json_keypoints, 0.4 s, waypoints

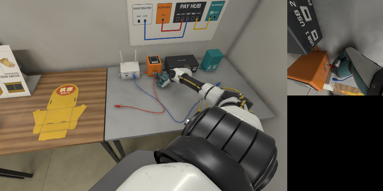R 472 -566 36, 98 19 -11, -11 -1 -99, 0, tips 16 35 124, 16 55 125, 7 44 67, -10 42 59, -21 41 54. Base. Head -43 52. Camera 53 -57 662, 44 -42 -79, -68 -74 1
{"arm": {"points": [354.7, -588.5, 49.2, 472.8, -565.4, 45.5, 470.6, -565.7, 25.6], "thumb": [15.6, 35.4, 124.1], "index": [16.2, 54.8, 125.4], "middle": [6.7, 43.8, 66.9], "ring": [-9.9, 41.6, 59.1], "little": [-21.3, 40.6, 53.7]}, "base": [0.0, 0.0, 0.000], "head": [-0.745, 0.901]}

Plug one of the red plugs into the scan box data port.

{"arm": {"points": [356.0, -589.6, 50.5, 474.2, -567.1, 46.3, 471.8, -567.1, 26.1], "thumb": [16.6, 39.5, 122.9], "index": [16.3, 50.9, 124.2], "middle": [6.7, 43.7, 67.3], "ring": [-10.0, 41.7, 59.0], "little": [-20.7, 40.4, 53.9]}}
